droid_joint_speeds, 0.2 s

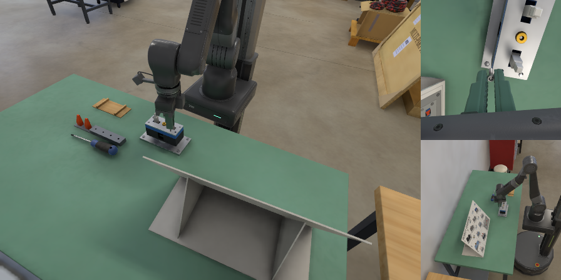R joints -10 25 111 0 43 -99, 418 -3 127, 1 -1 -100, -94 -33 0, 8. Torso joints 506. Base. Camera 852 330 612, -64 -28 -71, -46 88 7

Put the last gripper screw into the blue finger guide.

[-0.10, -0.05, 0.18, 0.00, -0.13, 0.10, 1.00, 0.000, 0.000, 0.000, 0.00]
